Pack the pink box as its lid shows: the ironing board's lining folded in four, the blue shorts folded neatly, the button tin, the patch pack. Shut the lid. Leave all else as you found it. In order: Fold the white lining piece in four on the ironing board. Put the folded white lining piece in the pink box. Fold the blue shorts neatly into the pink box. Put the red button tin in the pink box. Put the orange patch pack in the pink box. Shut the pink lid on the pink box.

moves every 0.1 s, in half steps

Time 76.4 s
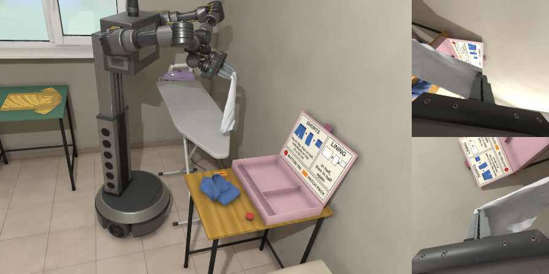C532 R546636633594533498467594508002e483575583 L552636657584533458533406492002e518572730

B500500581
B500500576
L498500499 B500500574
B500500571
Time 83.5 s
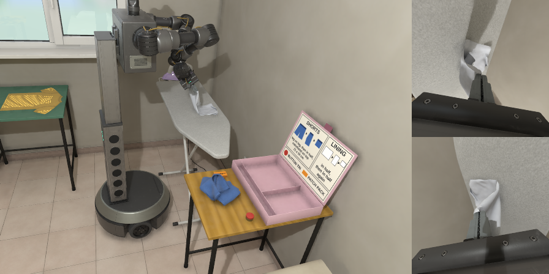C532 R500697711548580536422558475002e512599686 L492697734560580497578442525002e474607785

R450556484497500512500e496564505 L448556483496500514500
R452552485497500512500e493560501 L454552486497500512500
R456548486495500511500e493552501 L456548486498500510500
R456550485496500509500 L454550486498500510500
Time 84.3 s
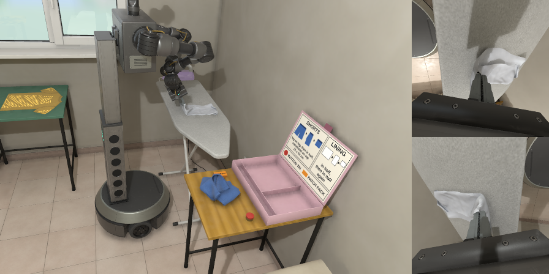C532 R480719705535588532414544473002e508624687 L473720728547588493586457527002e469631784

R456548485498500510500e500568465 L454550486496500509500e470556513
R455550484497500512500e496560470 L456550485496500509500e471550511
R455550484497500512500e499566460 L455548484496500509500e456558520
R458546485498500510500e498566455 L457544487496500509500e452556524
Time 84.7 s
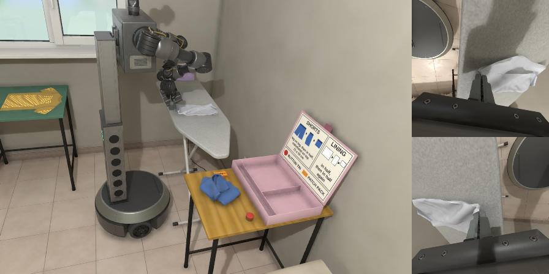C532 R470730702528591530411536472002e507638679 L463730725540591491589463528002e462644787

R473526492e497538472 L473526492e469534515
L490510498
R498500499
L500500500
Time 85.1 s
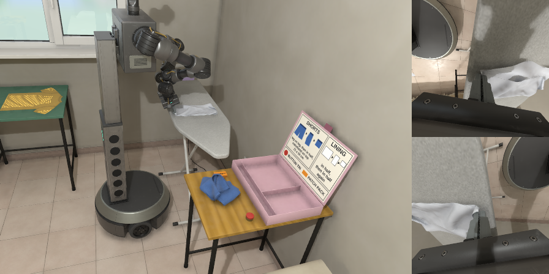C532 R467734701526592530410534472002e507643676 L460734724539592490589465528002e458648789

hold
hold
hold
R501498498 L501500498
hold
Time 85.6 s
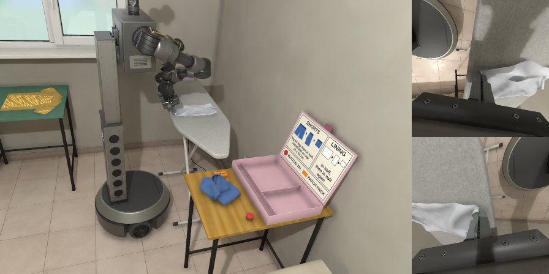C532 R467734701526592530410534472002e507643676 L460734724539592490589465528002e458648789

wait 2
R500500500
hold
R500500500500500500526
hold
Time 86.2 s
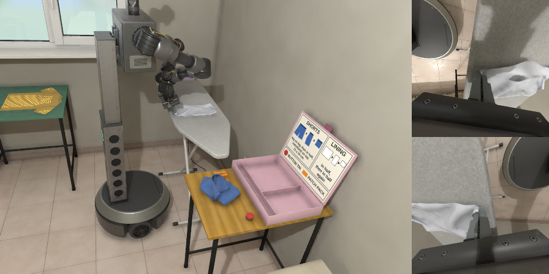C532 R467734701526592530410534472002e507643676 L460734724539592490589465528002e458648789

hold
hold
hold
hold
hold
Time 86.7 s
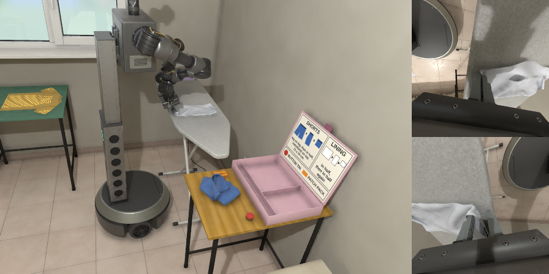C532 R467734701526592530410534472028e507643675 L460734724539592490589465528002e458648789

R498486495
R492466488500500500505
R490454484e479470552
R489450482500500500507e465450576
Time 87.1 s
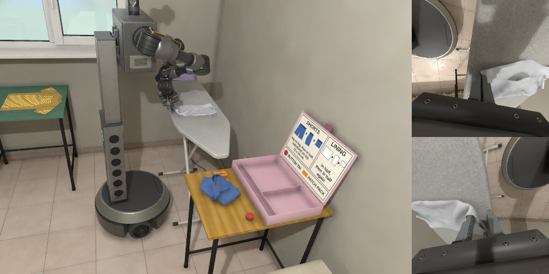C532 R466726698525592531410534472034e505640681 L460734723539592490589465528002e458648789

R514456489497500501500e504440535
R552466502494502504500e565440453
R581472510493504506500 L500506509503500503500
R594472512492502507504 L500508509
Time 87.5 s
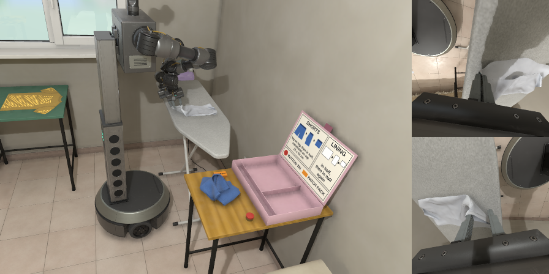C532 R474720701521594528409529471035e514629675 L462732722540591488589464530002e458648790

R596470511493502506500 L492512512
R596468511494504504505
R601464511493506501500e539436434
R611460513492506499500
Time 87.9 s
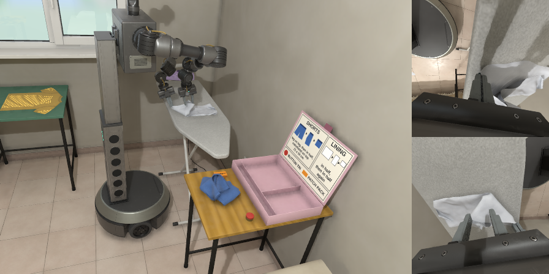C532 R492714703515596524407522470040e526618655 L460734724538592490590466528002e458648790

R579480534494504504500
R568502548492504503500
R560512556490502502500
R554514560488502501500
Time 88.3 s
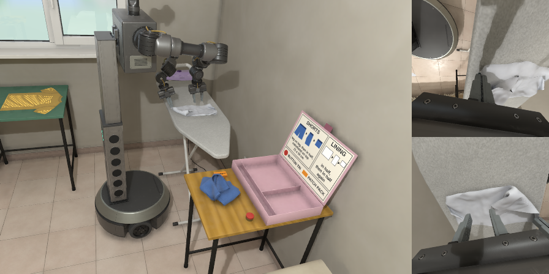C532 R507714713512598517406517470040e526613656 L460734724538592490590466528002e458648789

R551514561488502501500e480500554
R552512563490502502500e477496560
R556512561490502502500
R555512558490500502500
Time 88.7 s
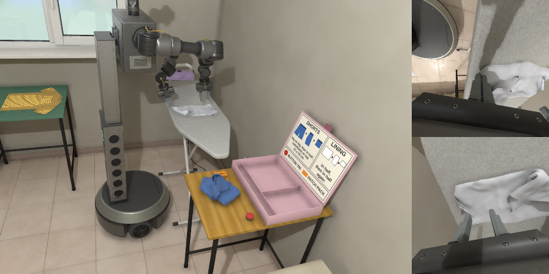C532 R518717726510599509405512470040e521614668 L460734724538592490590466528002e458648789

R555514558489502504500
R553514557489502504500
R540508547493502501500
R519502522
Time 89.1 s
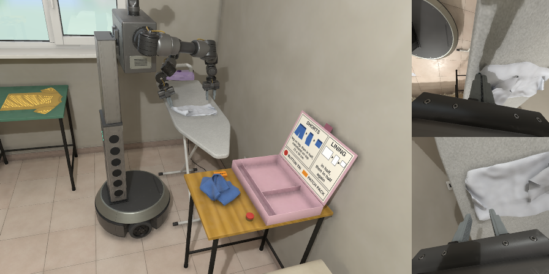C532 R528719737508600502405508470040e512618683 L460734724538592490590466528002e458648789

R505500502
hold
hold
hold
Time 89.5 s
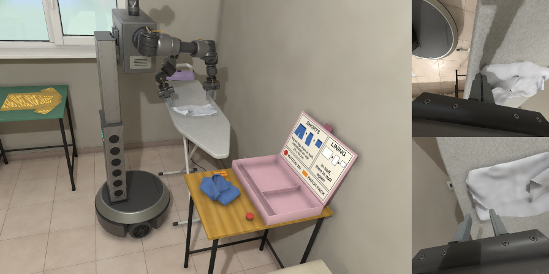C532 R528719736508600503405509471040e511618684 L460734724538592490590466528002e458648789

hold
B500500501
R501500498 L501500498 B500500502
R502500495 B500500503
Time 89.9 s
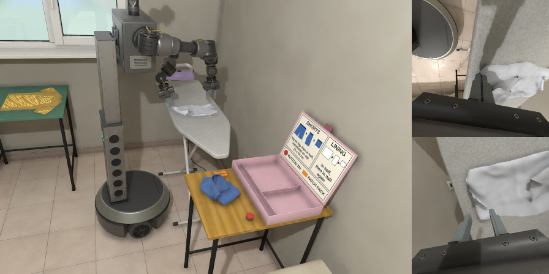C532 R528719737508600503405509470040e512618684 L460734724538592490590466529002e458648789

R503500493 L502500496500502500500 B500500505
R503500493500502500500 L502500496 B500500508
R501500492 L502500496500502500500 B500500510
R502500490500502500500 L502498495500502500500 B500500511
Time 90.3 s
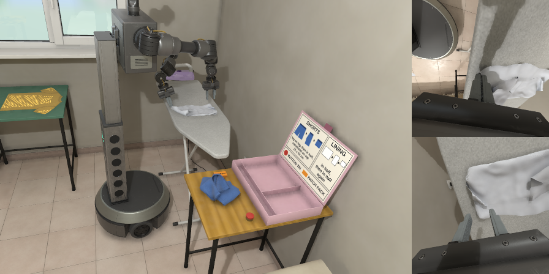C532 R527719738508600503405509469040e513618685 L459734725538592491589466529002e456648790

R507498484500504500500 L506498492500504500500 B500500513
R510498478500504500500 L508500488500504500500 B500500514
R509500476500504500500 L508500486500506500500 B500500516
R510500474500506500500 L508500486500506500500 B500500517
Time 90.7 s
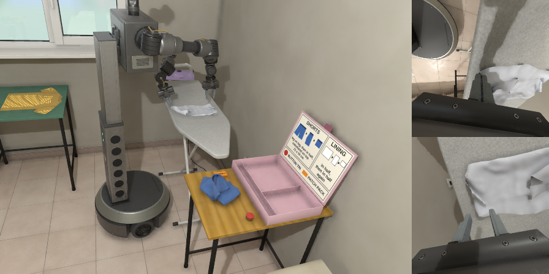C532 R527719740508600503406509468040e515617686 L459734725538592491589466530002e452648791

R513500471500506500500 L508500486500506500500 B500500519
R514500469500506500500 L508500486500506500500 B500500520
R515500467500508500500e519490473 L509500484500508500500 B500500521
R515500463500508500500 L511500481500508500500 B500500522
